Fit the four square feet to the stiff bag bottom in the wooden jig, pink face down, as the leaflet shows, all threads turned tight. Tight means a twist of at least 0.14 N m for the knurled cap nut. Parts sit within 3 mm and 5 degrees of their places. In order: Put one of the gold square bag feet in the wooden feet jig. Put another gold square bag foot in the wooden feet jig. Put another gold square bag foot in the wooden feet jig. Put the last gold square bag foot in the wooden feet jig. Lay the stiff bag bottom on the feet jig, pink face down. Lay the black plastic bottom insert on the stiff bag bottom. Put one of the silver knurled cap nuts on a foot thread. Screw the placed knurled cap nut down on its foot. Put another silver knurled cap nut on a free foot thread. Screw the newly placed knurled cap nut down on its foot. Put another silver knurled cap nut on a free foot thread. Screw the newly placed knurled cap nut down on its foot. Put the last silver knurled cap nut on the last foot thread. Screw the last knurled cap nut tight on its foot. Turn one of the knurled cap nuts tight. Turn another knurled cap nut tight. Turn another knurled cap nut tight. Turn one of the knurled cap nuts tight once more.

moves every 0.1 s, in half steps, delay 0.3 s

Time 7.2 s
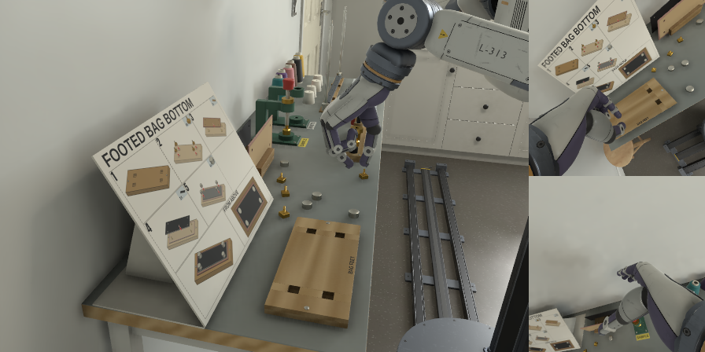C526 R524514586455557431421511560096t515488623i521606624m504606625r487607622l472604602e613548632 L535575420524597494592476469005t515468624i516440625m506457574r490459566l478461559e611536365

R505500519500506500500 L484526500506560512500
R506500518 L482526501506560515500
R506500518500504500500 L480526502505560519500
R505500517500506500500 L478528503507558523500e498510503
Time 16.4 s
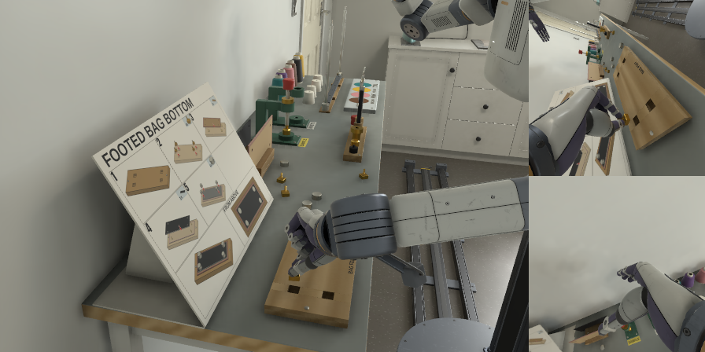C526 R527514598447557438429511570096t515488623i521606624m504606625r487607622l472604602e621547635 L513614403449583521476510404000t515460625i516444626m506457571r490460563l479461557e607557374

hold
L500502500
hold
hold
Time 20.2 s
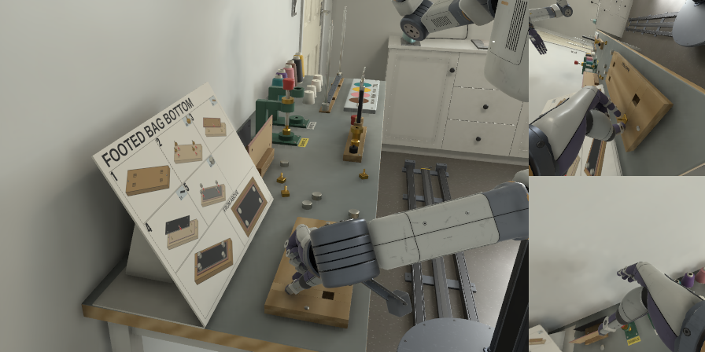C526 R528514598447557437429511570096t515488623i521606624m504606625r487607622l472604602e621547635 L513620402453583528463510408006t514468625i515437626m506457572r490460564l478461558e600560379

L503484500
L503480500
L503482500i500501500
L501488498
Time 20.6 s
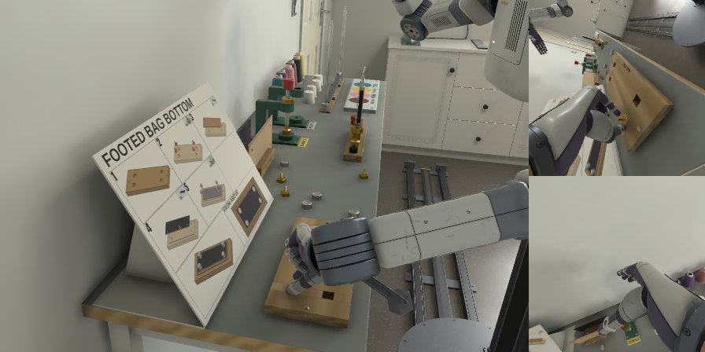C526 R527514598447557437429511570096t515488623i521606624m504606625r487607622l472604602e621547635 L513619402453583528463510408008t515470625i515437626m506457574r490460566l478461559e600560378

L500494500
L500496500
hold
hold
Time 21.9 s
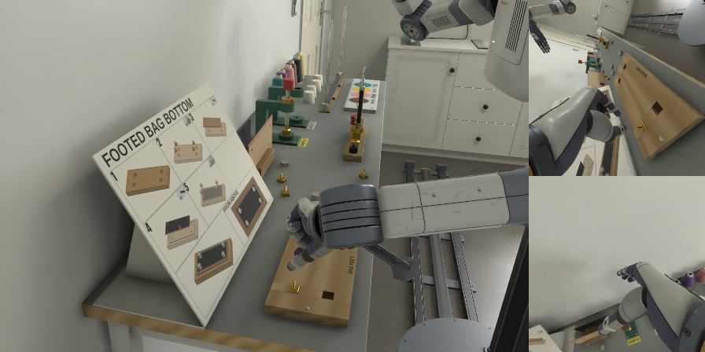C526 R528514598447557437429511570096t515488623i521606624m504606625r487607622l472604602e621547635 L514611409451583526467509406008t515470625i515438626m506457574r490460566l478461559e605557375

L501500601502482501500e494510508
L500500600502482501500
L501500601500482500500
L500498602500482500500
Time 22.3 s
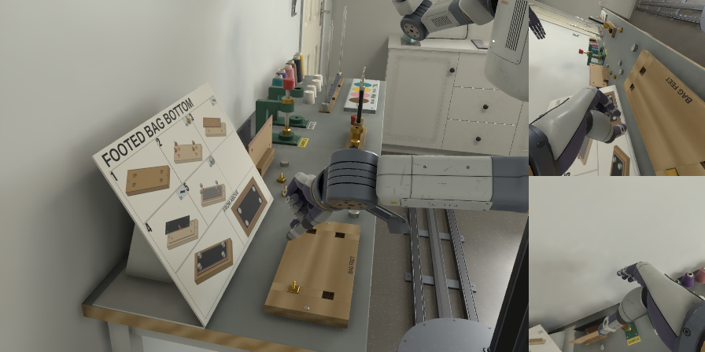C526 R527514598447557438429511570096t515488623i521606624m504606625r487607622l472604602e621547635 L513611431448584518480509402008t515470625i515438626m506457574r490460566l478461559e606558375

L501500601500482500500
L501500601502482501500
L500500600500482500500
L500500600500482500500
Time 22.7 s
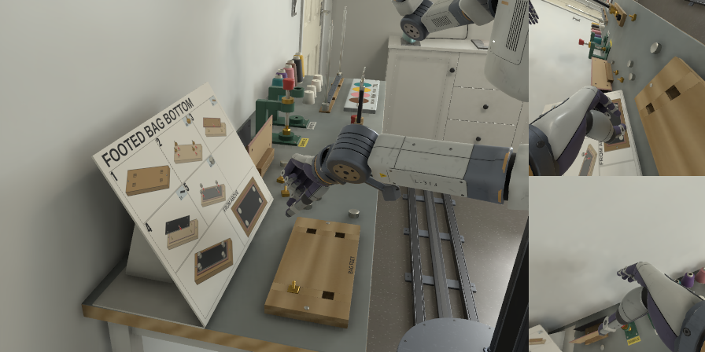C526 R528514598447557438429511570096t515488623i521606624m504606625r487607622l472604602e621547635 L513611449447584512492509401008t515470625i515438626m506457574r490460566l478461559e602561378

L500504602499480502500
L502510604499480502500
L501522592500484500500
L500534571500488500500
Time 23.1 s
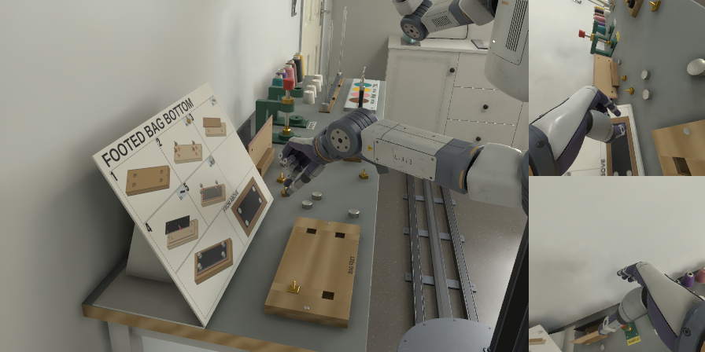C526 R528514598447557438429511570096t515488623i521606624m504606625r487607622l472604602e621547635 L513611472445584504506509401008t515470625i515438626m506457574r490460566l478461559e595568387

L499534543
L501528521499496502500
L499516504
L500508500500500500500
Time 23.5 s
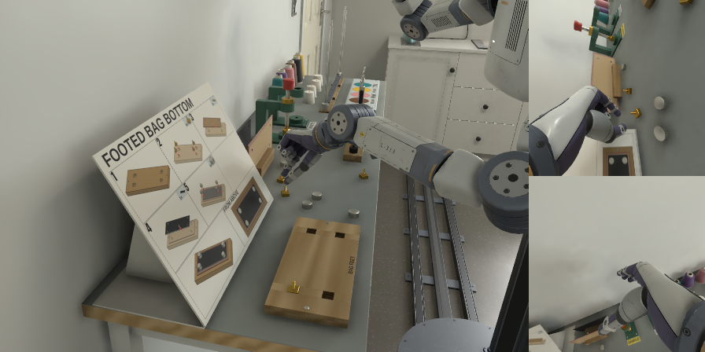C526 R528514599447557438429511570096t515488623i521606624m504606625r487607622l472604602e621547635 L513615491445583498517509402008t515470625i515438626m506457574r490460566l478461559e591579403

hold
hold
hold
L500500500
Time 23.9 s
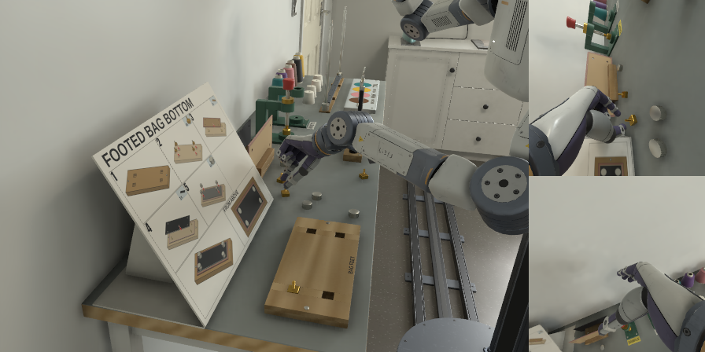C526 R528514598447557438429511570096t515488623i521606624m504606625r487607622l472604602e621547635 L513619494445583496519508402008t515470625i515438626m506457574r490460566l478461559e591582407

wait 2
L500508500
L500516500502502501500
L500520500
L498518499
L500512500
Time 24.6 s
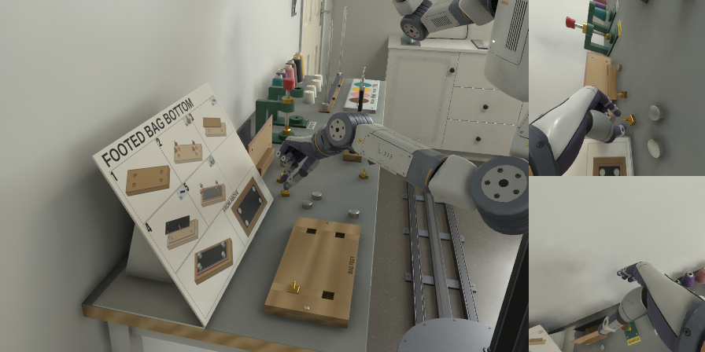C526 R528514598447557437429511570096t515488623i521606624m504606625r487607622l472604602e621547635 L513620494445583497519508402008t515470625i515438626m506457574r490460566l478461559e592582407

hold
L500500500
hold
hold
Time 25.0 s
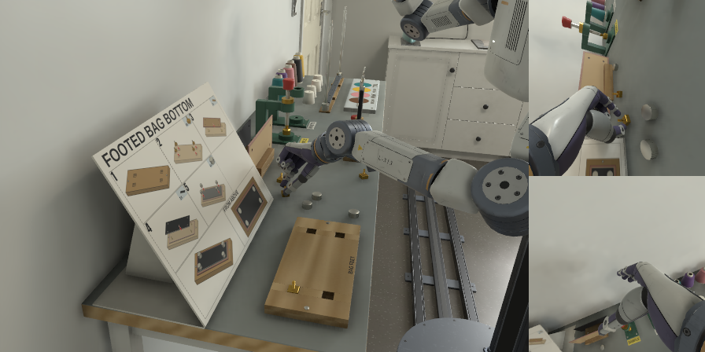C526 R527514598447557437429511570096t515488623i521606624m504606625r487607622l472604602e621547635 L513623494444583498518509402008t515470625i515438626m506457574r490460566l478461559e592583407

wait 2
Lt500494500i501507500
hold
Lt500494500i501507500
Lt500494499i501507499
Lt500495499
Lt500497500
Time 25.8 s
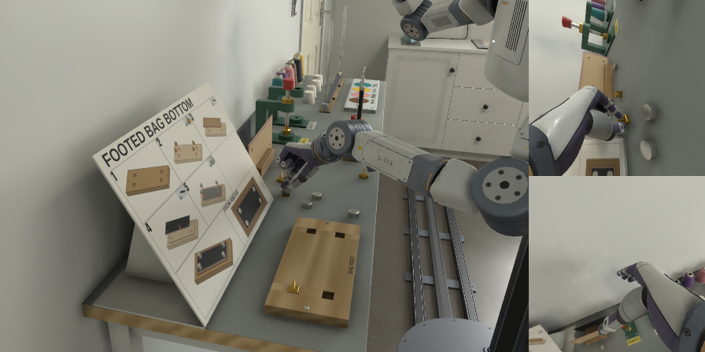C526 R528514598447557437429511570096t515488623i521606624m504606625r487607622l472604602e621547635 L513623494444583498518509402000t515465625i516443626m506457574r490460566l478461559e592583407

Lt500498499m500500499r500500499l501500499
Lr500500498
Lm500500498l501500498
hold
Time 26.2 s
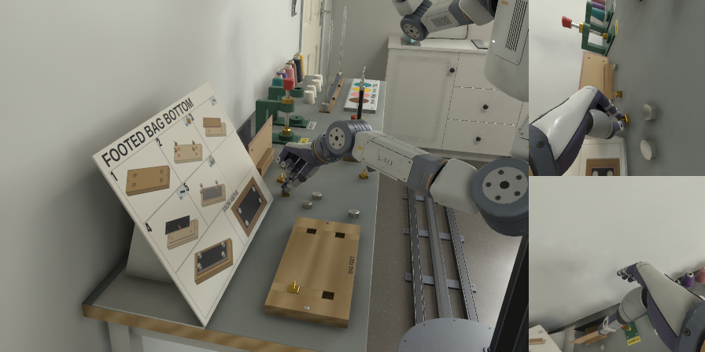C526 R528514598447557437429511570096t515488623i521606624m504606625r487607622l472604602e621547635 L513623494444583498518509402000t515463625i516446626m506457574r490460566l478461559e592583407

hold
L501484496
L502468488
L503454467500504500500
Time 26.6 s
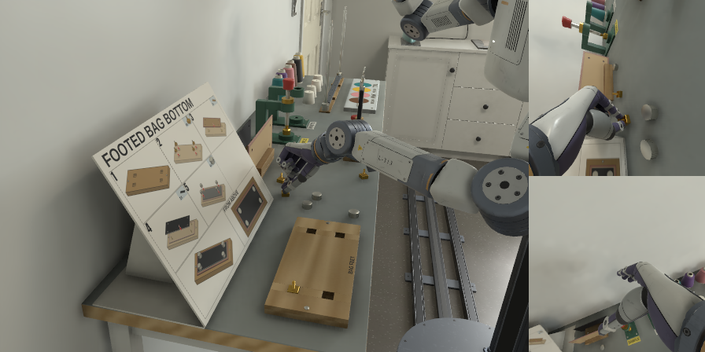C526 R528514598447557437429511570096t515488623i521606624m504606625r487607622l472604602e621547635 L513623494444583498518509402000t515463624i516447626m506457572r490460564l479461558e592583407

L508452445500506500500
L512462418500510500500
L514480402501514498500
L513494393500514497500
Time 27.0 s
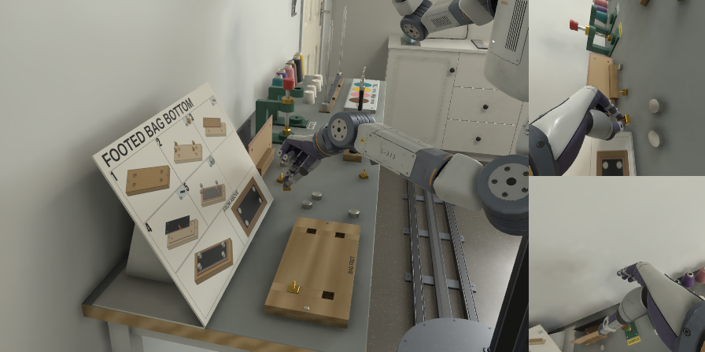C526 R527514599447557437429511570096t515488623i521606624m504606625r487607622l472604602e621547635 L514616489444583498516509402000t515463624i516447626m506457572r490460564l479461557e592580403

L512498395498514499500
L512500395500514500500
L514500396500514500500
L515502397500514500500
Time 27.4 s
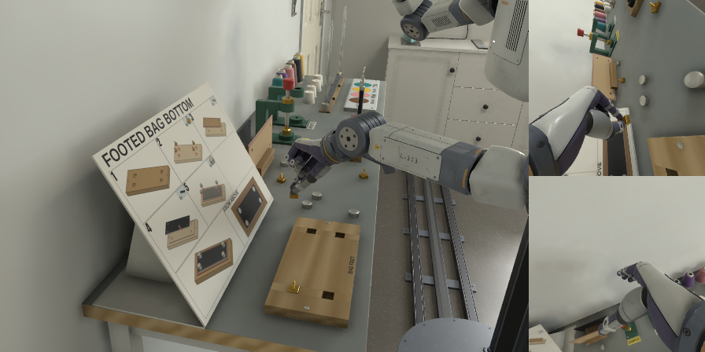C526 R528514598447557437429511570096t515488623i521606624m504606625r487607622l472604602e621547635 L517612469445583503507509401000t515463624i516447626m506457572r490460564l479461557e597568386

L514500396500514500500
L514500396501514498500
L514500399501514498500
L514500399500514500500
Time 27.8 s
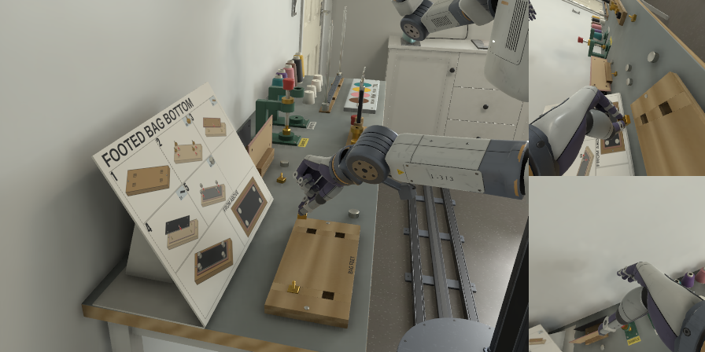C526 R528514598447557437429511570096t515488623i521606624m504606625r487607622l472604602e621547635 L520612447445583509497508400000t515463624i516447626m506457572r490460564l479461557e606555373

L514500399500514500500
L513500393498514499500
L513502393498514499500
L513504398500514500500
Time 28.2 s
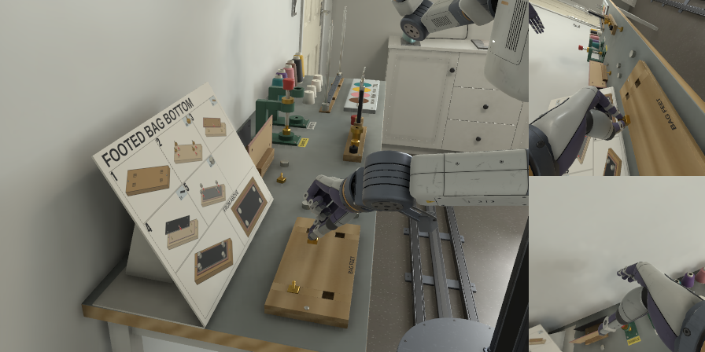C526 R528514598447557437429511570096t515488623i521606624m504606625r487607622l472604602e621547635 L523612429446583514489509401000t515463624i516447626m506457572r490460564l479461557e614550368

L511506412500512500500
L506510444
L503514477
L501512496
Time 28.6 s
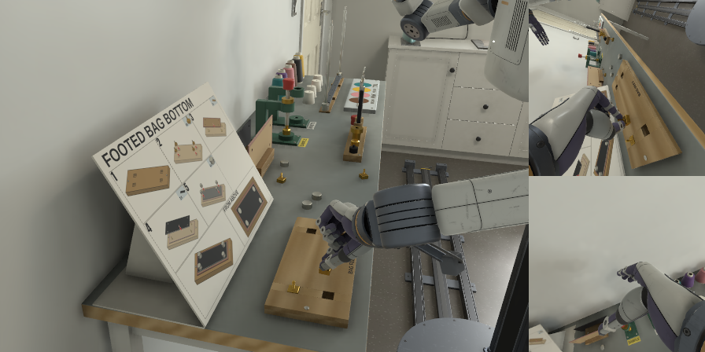C526 R528514598447557437429511570096t515488623i521606624m504606625r487607622l472604602e621547635 L526612405448583520478509403000t515463624i516447626m506457572r490460564l479461557e618547366

L500508500
hold
hold
hold
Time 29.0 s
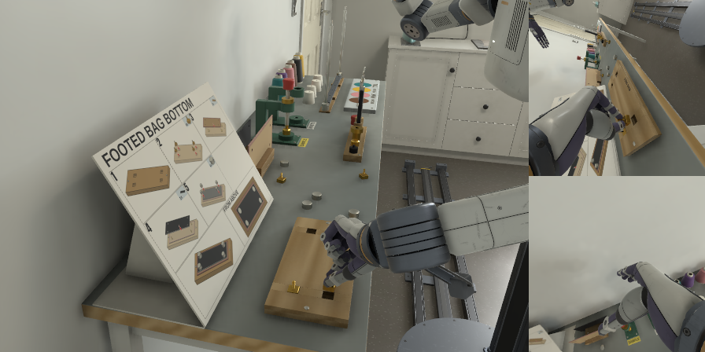C526 R527514598447557437429511570096t515488623i521606624m504606625r487607622l472604602e621547635 L527615400449583520476509403000t515463624i516447626m506457572r490460564l479461557e618548366

L500500500500502500500
hold
hold
L499502502497490490500
L496506502497480482500
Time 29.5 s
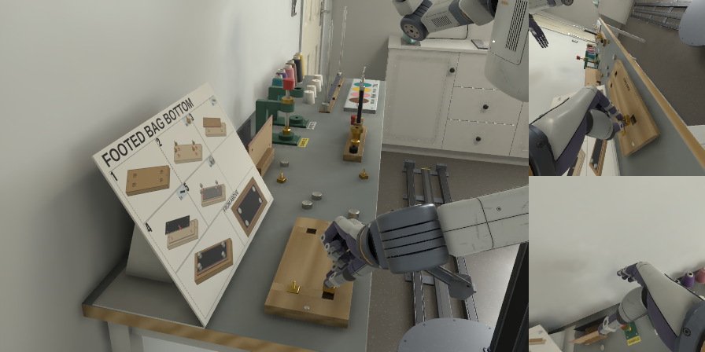C526 R528514598447557437429511570096t515488623i521606624m504606625r487607622l472604602e621547635 L527615400449583520476509403000t515463624i516447626m506457572r490460564l479461557e618548366

L496508502497478478500
L498508503498482480500
L496506502499488489500
L499506502
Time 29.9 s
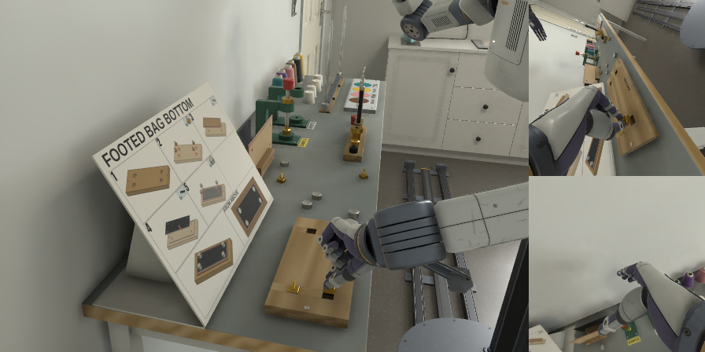C526 R528514598447557437429511570096t515488623i521606624m504606625r487607622l472604602e621547635 L527616400452586518480509402000t515463624i516447626m506457572r490460564l479461557e617548366

L500506500
L500506500
hold
L499502502
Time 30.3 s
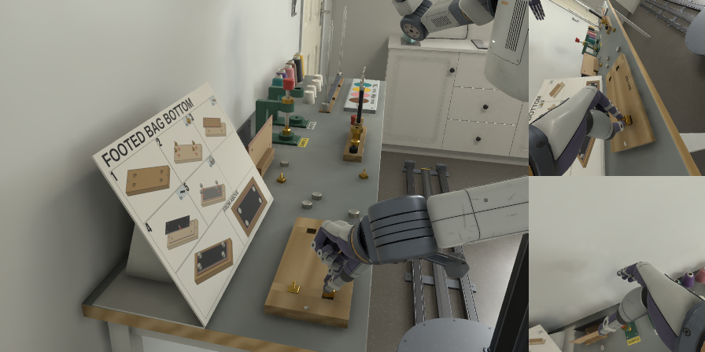C526 R527514598447557437429511570096t515488623i521606624m504606625r487607622l472604602e621547635 L526617400460591512492509401000t515463624i516447626m506457572r490460564l479461557e616548367

L496502502
L496502502
hold
L500502500502500504500
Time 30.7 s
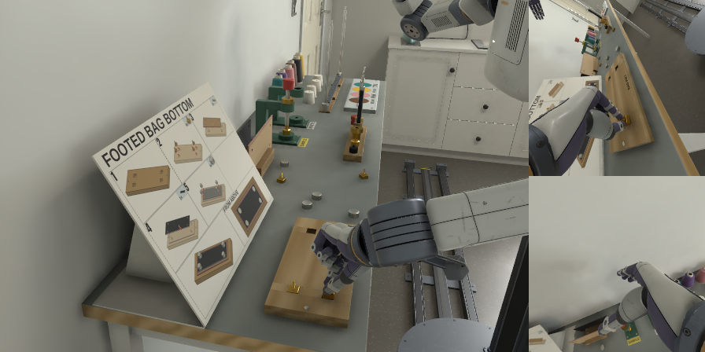C526 R527514598447557437429511570096t515488623i521606624m504606625r487607622l472604602e621547635 L526618400460591512492509401000t515463624i516447626m506457572r490460564l479461557e616549367

L503502500503500512500
L507504498505500519500e523488490
L508502496505500519500
L507502498505500517500
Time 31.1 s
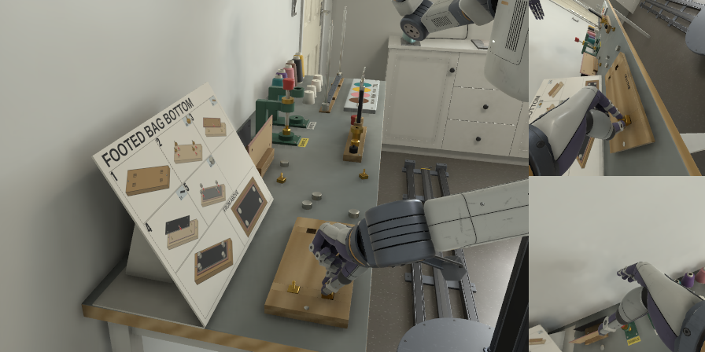C526 R527514598447557437429511570096t515488623i521606624m504606625r487607622l472604602e621547635 L525619400459590512492510401000t515463624i516447626m506457572r490460564l479461557e616550367

hold
hold
L500500500
hold
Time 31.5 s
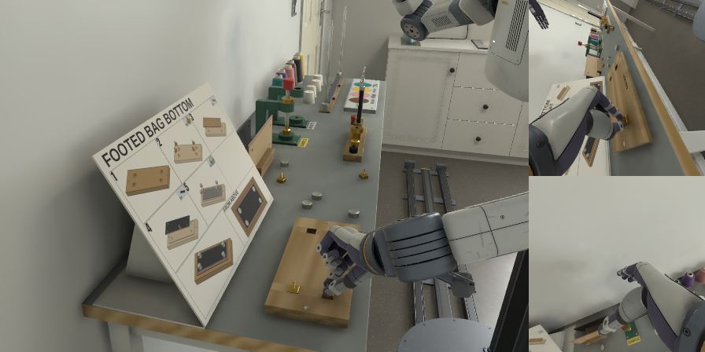C526 R528514598447557437429511570096t515488623i521606624m504606625r487607622l472604602e621547635 L526619400448584515491512401000t515463624i516447626m506457572r490460564l479461557e620548366

hold
L500502500t501499500i500501500
L500504500t501500500i500501500
L500506500t500502500i500498500
